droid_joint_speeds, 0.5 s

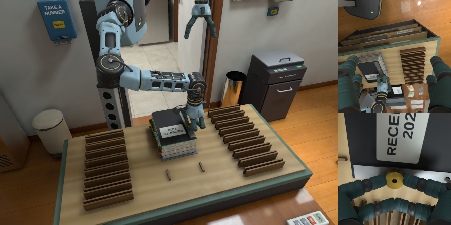R joints 25 71 -41 97 71 -78 -100, 426 -415 103, 0 0 -100, -50 87 0, 17, tips 19 -17 108, 19 17 109, -19 5 103, -19 -5 103. L joints 117 13 -100 95 -64 71 91, 418 -71 372, 5 -22 -97, 97 23 0, 112, tips 19 66 131, 19 -66 131, -19 -66 131, -19 66 131. Torso joints 845. Base. Camera 449 -1105 768, -14 75 -65, 99 16 -2

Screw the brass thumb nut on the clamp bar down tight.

[-0.18, 0.04, 0.20, -0.04, 0.02, 0.03, 2.10, 0.98, 0.000, -0.006, 0.005, 0.000, 0.004, 0.006, 0.000, 0.007, 0.006, 0.000, -0.004, 0.004, 0.00, 0.00, 0.00, 0.00, 0.00, 0.00, 0.00, 0.00, 0.000, 0.000, 0.000, 0.000, 0.000, 0.000, 0.000, 0.000, 0.000, 0.000, 0.000, 0.000, 0.000, 0.000, 0.000, 0.000]
